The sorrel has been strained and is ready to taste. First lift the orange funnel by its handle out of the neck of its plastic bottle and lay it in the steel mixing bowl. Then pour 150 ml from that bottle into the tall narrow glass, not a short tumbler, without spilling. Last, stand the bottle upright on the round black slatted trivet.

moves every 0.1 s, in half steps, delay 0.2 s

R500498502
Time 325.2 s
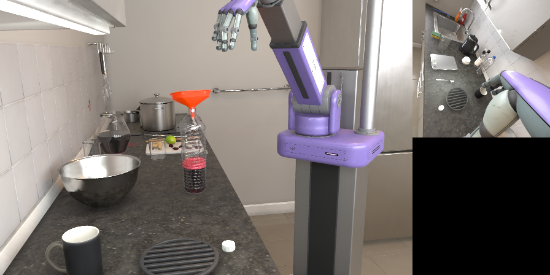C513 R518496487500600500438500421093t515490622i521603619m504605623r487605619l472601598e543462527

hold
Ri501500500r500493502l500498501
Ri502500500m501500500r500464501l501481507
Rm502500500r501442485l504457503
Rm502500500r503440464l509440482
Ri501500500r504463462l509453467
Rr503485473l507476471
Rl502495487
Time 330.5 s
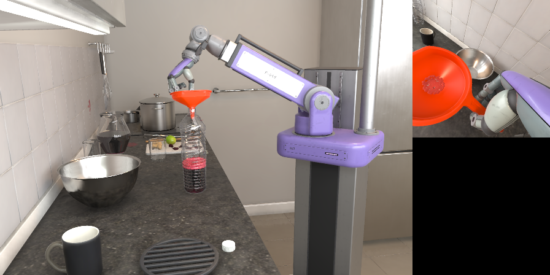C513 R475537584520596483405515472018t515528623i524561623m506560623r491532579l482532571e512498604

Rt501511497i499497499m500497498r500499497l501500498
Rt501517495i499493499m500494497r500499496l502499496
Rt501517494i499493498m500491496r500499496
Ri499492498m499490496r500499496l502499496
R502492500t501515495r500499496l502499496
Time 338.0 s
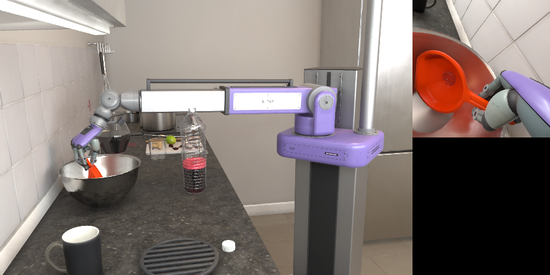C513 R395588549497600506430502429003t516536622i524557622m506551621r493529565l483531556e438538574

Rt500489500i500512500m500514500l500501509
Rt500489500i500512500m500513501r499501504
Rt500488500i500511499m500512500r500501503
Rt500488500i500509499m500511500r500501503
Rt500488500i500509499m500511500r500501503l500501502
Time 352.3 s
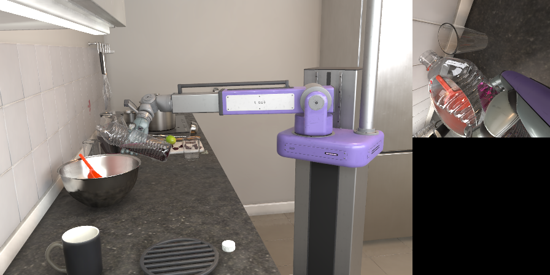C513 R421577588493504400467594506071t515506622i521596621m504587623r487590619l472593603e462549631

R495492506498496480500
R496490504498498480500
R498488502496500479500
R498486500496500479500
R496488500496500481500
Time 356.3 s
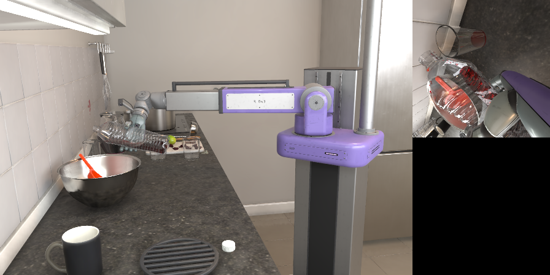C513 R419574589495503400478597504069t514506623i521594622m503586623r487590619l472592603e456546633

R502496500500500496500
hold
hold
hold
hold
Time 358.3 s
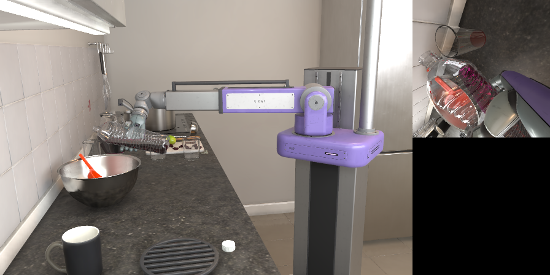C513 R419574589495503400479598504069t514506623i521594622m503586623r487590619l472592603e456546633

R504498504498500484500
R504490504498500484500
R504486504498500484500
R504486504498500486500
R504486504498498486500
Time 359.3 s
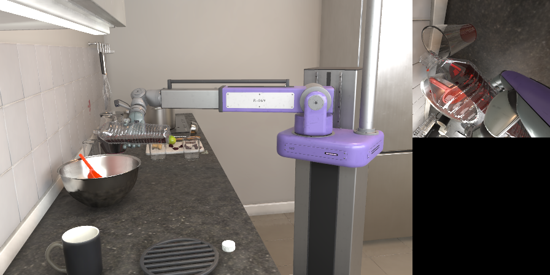C513 R420572591496500400498600500069t515506623i521594622m503586623r487590619l472592603e451544636

R500490498499500492500
R500492498499500494500
hold
R502496500
hold
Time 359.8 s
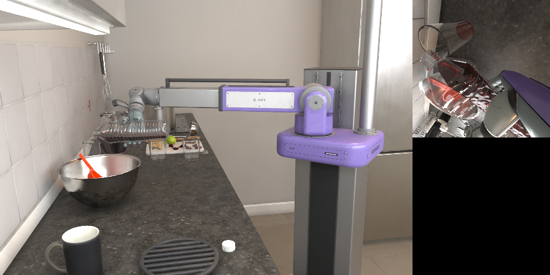C513 R419570591496500400504600499069t516506623i521594622m503586623r487589619l472592603e449543636

hold
hold
hold
hold
hold
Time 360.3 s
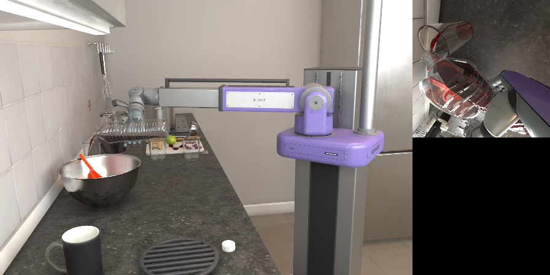C513 R419570591496499400505600499069t516506623i521594622m503586623r487589619l472591603e449543636

hold
hold
hold
R502496500500500498500
R502494500500500496500
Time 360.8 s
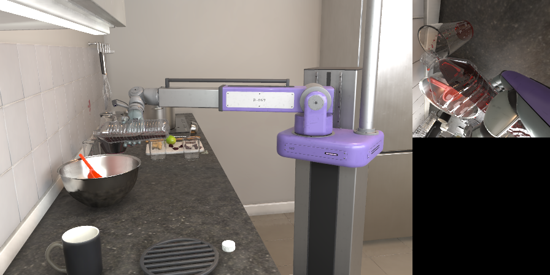C513 R419570591496499400505600499069t516506623i521594622m503586623r487589619l472591603e449543636

hold
R502494498
hold
hold
hold
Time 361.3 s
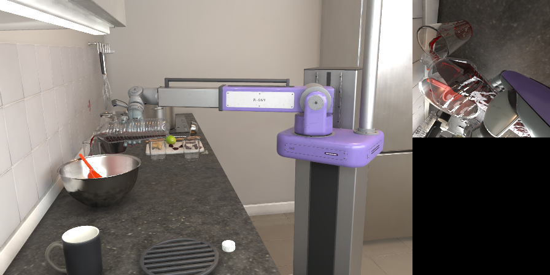C513 R419570591496499400507600499069t516506623i521594622m503586623r487589619l472591603e448542636

R502496500500500498500
R502494500498500496500
hold
hold
hold
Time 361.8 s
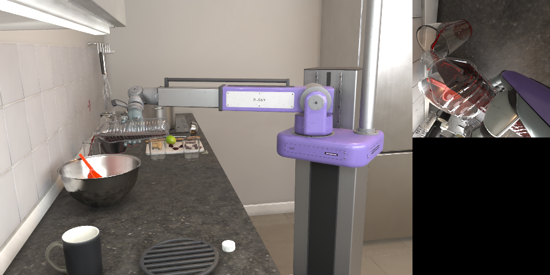C513 R419569591496499400508600499069t516506623i521594622m503586623r487589619l472591603e448542636

R502494498500500498500
R502492498500500496500
hold
R502496500500500498500
hold
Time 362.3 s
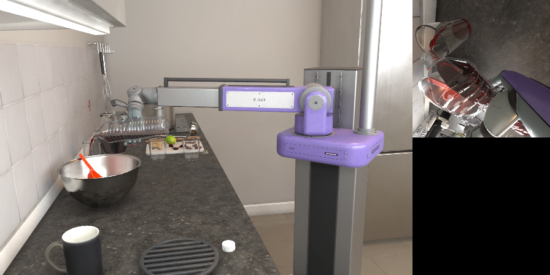C513 R419569591496499400510600498069t516506623i521594622m503586623r487589619l472591603e447542636

hold
hold
hold
hold
hold
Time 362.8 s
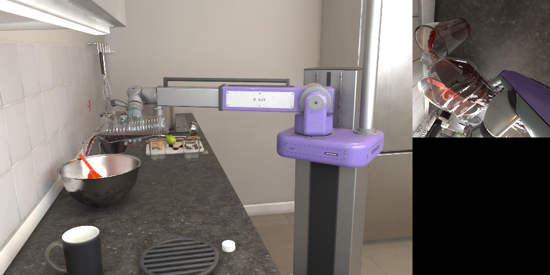C513 R419569591496499400511599498069t516506623i521594622m503586623r487589619l472591603e447542636

hold
hold
hold
hold
hold
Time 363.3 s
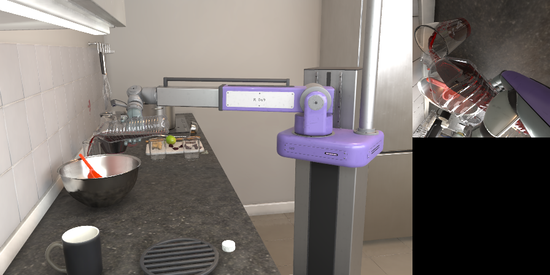C513 R419569591496499400511599498069t516506623i521594622m503586623r487589619l472591603e447542636

hold
hold
hold
hold
hold
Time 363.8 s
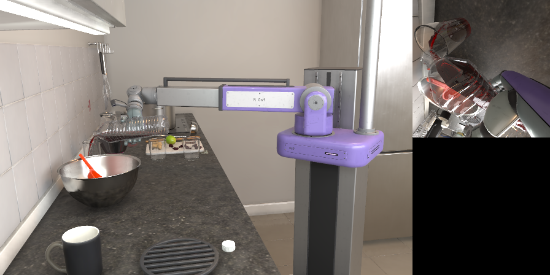C513 R419569591496499400511599498069t516506623i521594622m503586623r487589619l472591603e447542636

hold
R502496498
R502494498500500498500
hold
hold
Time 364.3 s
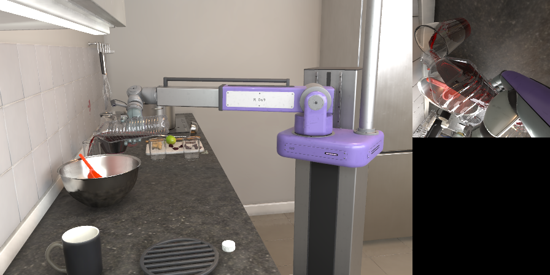C513 R419569591496499400511599498069t516506623i521594622m503586623r487589619l472591604e447542636

hold
hold
hold
hold
hold
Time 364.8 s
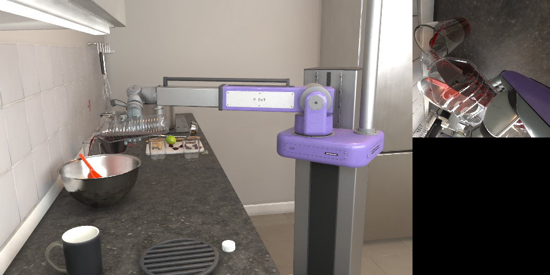C513 R419568591496499400512599498069t516506623i521594622m503586623r487589619l472591604e447541636

hold
hold
hold
hold
hold
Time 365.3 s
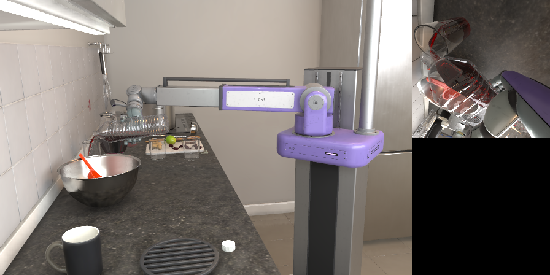C513 R419568591496499400512599498069t516506623i521594622m503586623r487589619l472591604e447541636

hold
R504510500502500516500
R504524500507500531500
R504532498507500541500
R502528498507500541500
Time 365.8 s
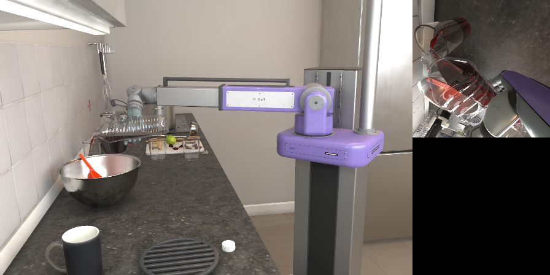C513 R419569591496499400509600498069t516506623i521594622m503586623r487589619l472591604e447542636

R502514498507500531500
R504500500506500521500
hold
hold
hold
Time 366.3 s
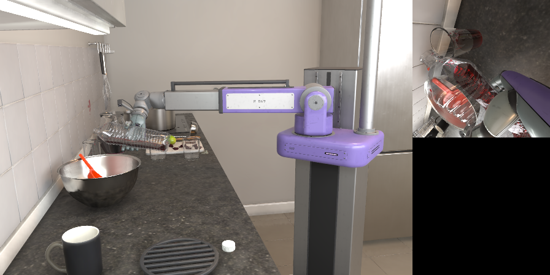C513 R419574591496503400481598503069t516506623i521594622m503586623r487589619l472591604e455546635

hold
hold
hold
hold
hold
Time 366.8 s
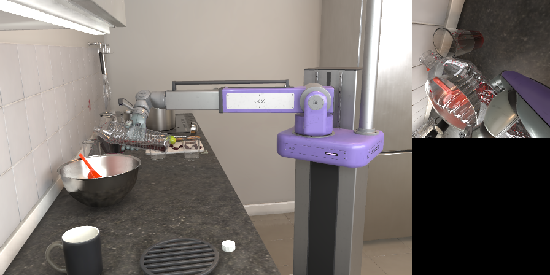C513 R420574591496503400480598504069t515506623i521594622m503586623r487589619l472591603e456546635

hold
hold
hold
hold
hold
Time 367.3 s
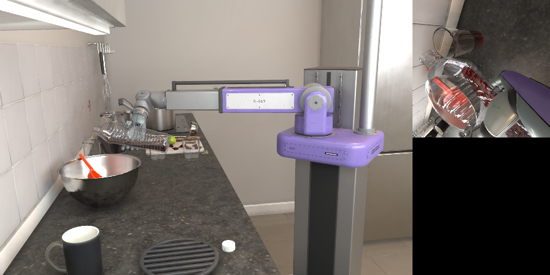C513 R420574591496503400480598504069t515506623i521594622m503586623r487589619l472591603e456546635

hold
hold
hold
hold
hold
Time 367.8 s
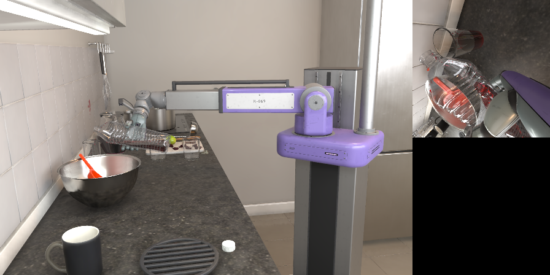C513 R420574591496503400480598504069t515506623i521594622m503586623r487589619l472591603e456546635

hold
hold
hold
hold
hold
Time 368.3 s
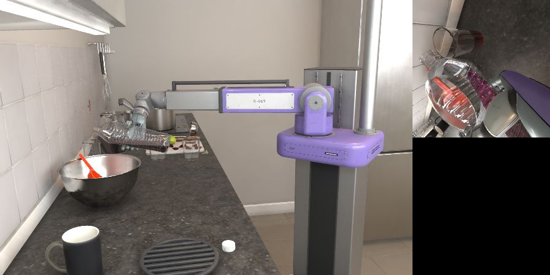C513 R420574591496503400480598504069t515506623i521594622m503586623r487589619l472591603e456546635

R506484485498498504500
R512470469497494512500
R520452448494490519500
R528442435493486525500
R533430419492484531500
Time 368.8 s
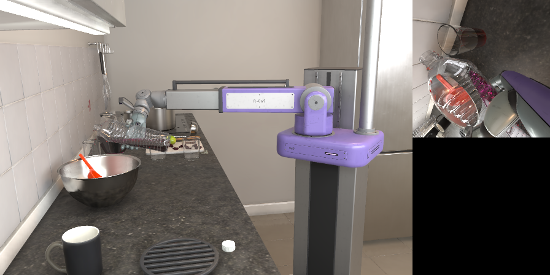C513 R420572589497502400476597502069t515506623i521594622m503586623r487589619l472591603e457545633

R534430411492482533500
R537432404490482533500
R538440398488482533500
R542450396490484533500
R542458392490484533500
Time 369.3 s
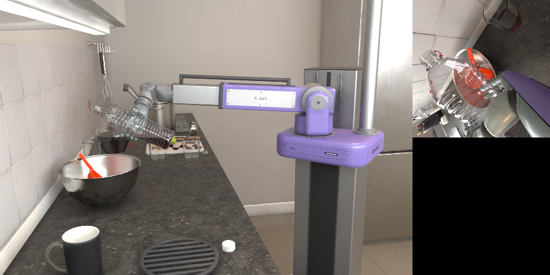C513 R428557570511497401453588492069t515506623i521594622m503586623r487589619l472592603e464537619

R543468390490484531500
R543476388491484529500
R543488386493486527500
R545496386493486525500t504544488m501483497l500498501
R545504386493486523500
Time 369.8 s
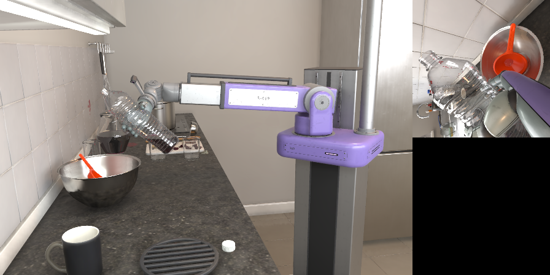C513 R438548544526494404433571478069t515506623i521594622m503586623r487589619l472592603e472536600

R545508388493488523500
R545512386493488523500
R545512386493488523500
R545512386493488523500
R545512386493488523500
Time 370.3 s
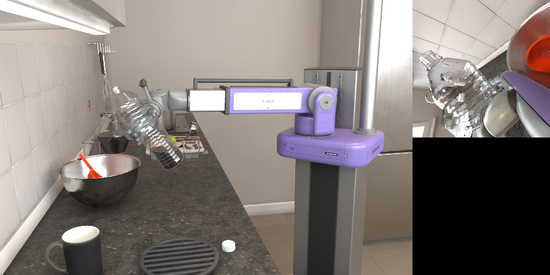C513 R450549517537495407422553466069t515506623i521594622m504586623r487589619l472591603e479541579

R545512386496488522500
R543510388496488522500
R545510386495488524500
R545512384493488523500
R545512386493488523500
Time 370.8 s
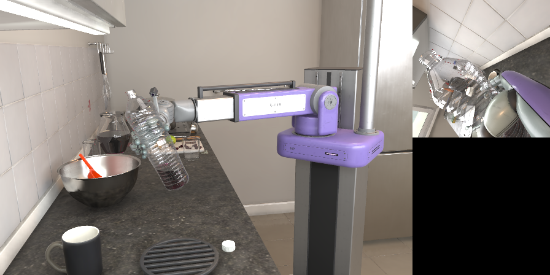C513 R461552489547499412418535455069t516506623i521594622m504586623r487589619l472591604e484546557

R543510386493488523500
R543510388495488524500
R543510388495488524500
R543516390493490523500
R540522398494490521500
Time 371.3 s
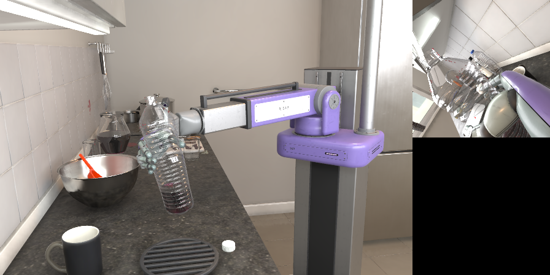C513 R472555462556504417418515445069t516506623i521594622m504586623r487589619l472591604e488551533

R531542425496492516500
R519554454499496510500
R508544481499498506500
hold
R500502502
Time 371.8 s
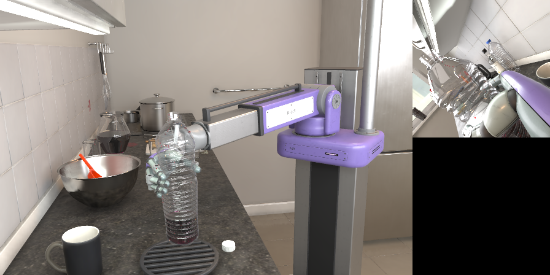C513 R480563441561510422421501438069t516506623i521594622m504586623r487589620l472591604e490559514

hold
hold
hold
hold
R498496504
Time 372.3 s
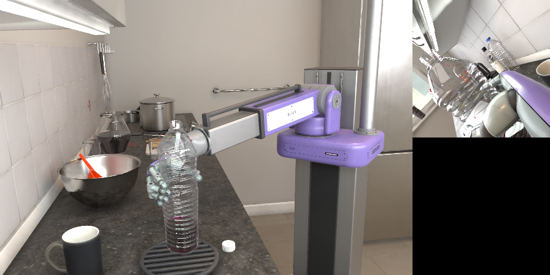C513 R481566440561511422421499438069t516506623i521594622m504586623r487589620l472591604e490561513

R497496506t501544488i500479502r501495500l501498501
hold
hold
hold
R500516502
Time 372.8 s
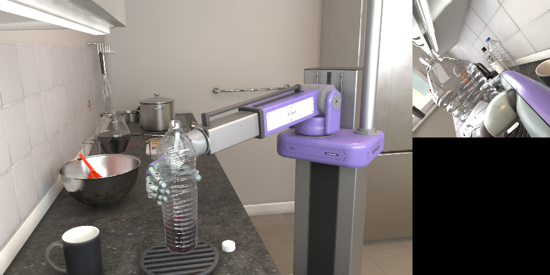C513 R480565441561511422421500438069t516506623i521593622m504586623r488589619l472590604e490561514

R500532502498500498500
R500536502
R502528504
R502514504
hold
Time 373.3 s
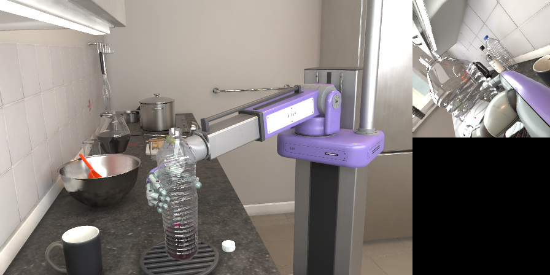C513 R480570440562509422421500438069t516506623i521593622m504586623r488589619l472590604e490566513

hold
R500504502t500534493i500485501m500488498r500496500l500499500
Rt500512500i500495501m500496500r500499500
Rt499500500i500501500m500501500r500501500l500501500
R498502504t499499500
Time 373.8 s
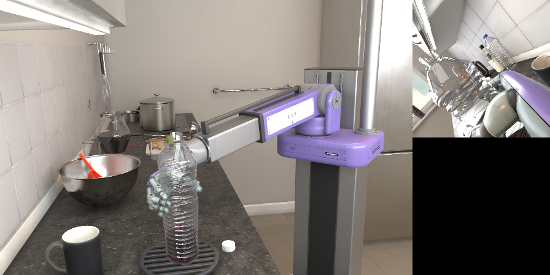C513 R480572441562510422422499438069t517506623i522593622m504586623r488589619l473590604e490567513

Ri499500500r500501500l499501500
Rt499502500m500501500r500501500
Rt498501500i499501500m500503500r500503500l499502499
Rt497497500i500505499m500509500r500506500l500504498
Rt497494499i500508497m500511499r500506500l499508496
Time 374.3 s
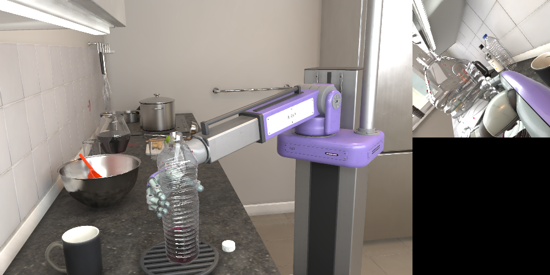C513 R480572441562510422421500438077t518500623i522596621m505588623r488591619l473592603e490568514

Rt496491499i500508497m500511499r500510500l499508496
Rt498491499i500503499m500509500r500507501
Rt500495500
Rt501499500r500502500
Rr500503499
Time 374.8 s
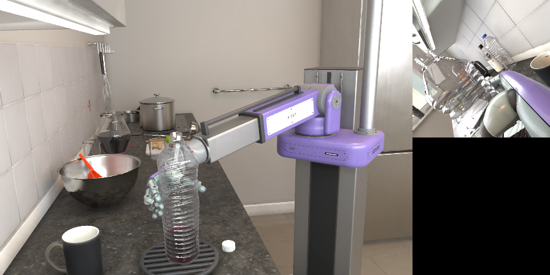C513 R480573441562510422421500438093t514491622i522605618m504602623r488602620l472601599e490568514

hold
hold
hold
hold
R500498504
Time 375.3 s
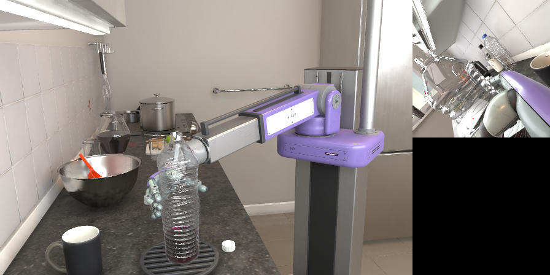C513 R480573441562509422421500438093t515490622i522604619m504605623r488606619l472602598e490568514

hold
R497498506
R492498515
R483496526
R471494543
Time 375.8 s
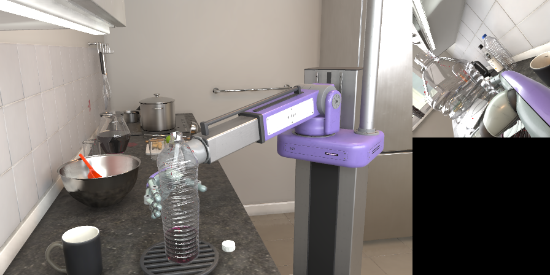C513 R480573441562509422421500438093t515490622i522604619m504605623r488606619l472602598e489568514

R460490554
R450484569
R443476576
R441466580
R443462576
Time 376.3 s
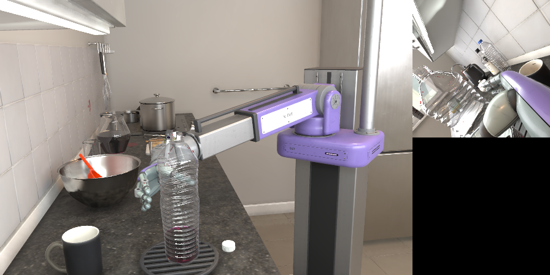C513 R472571451562509422421500438093t515490622i522604619m504605623r488606619l472602598e483567522

R455468563
R469476547
R483486524
hold
hold
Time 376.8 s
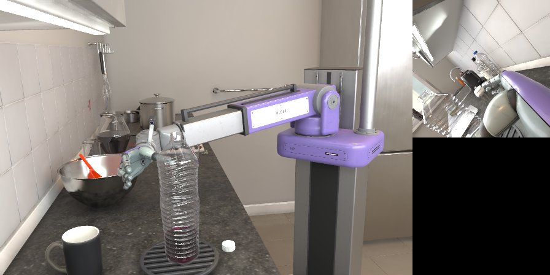C513 R460565467562510422421500438093t515490622i522604619m504605623r488606619l472602598e473561536

hold
hold
hold
hold
R504498500
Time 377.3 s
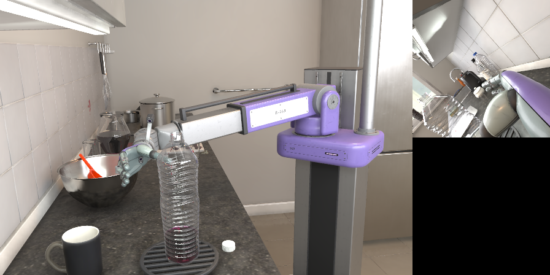C513 R459564468562509422421500438093t515490622i522604619m504605623r488606619l472602598e472560537

hold
hold
hold
hold
hold
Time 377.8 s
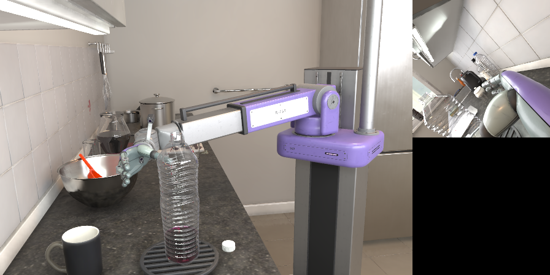C513 R459564468562509422421500438093t515490622i522604619m504605623r488606619l472602598e472560536

hold
hold
hold
hold
hold
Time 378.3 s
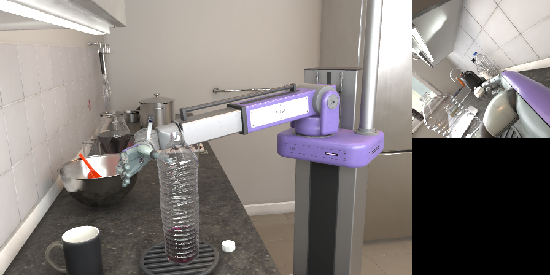C513 R459564468562509422421500438093t515490622i522604619m504605623r488606619l472602598e472560536

hold
hold
hold
hold
hold
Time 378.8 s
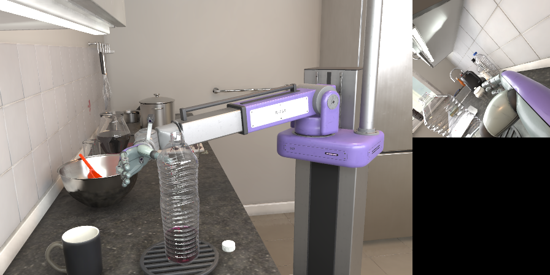C513 R459564468562509422421500438093t515490622i522604619m504605623r488606619l472602598e472560536

hold
hold
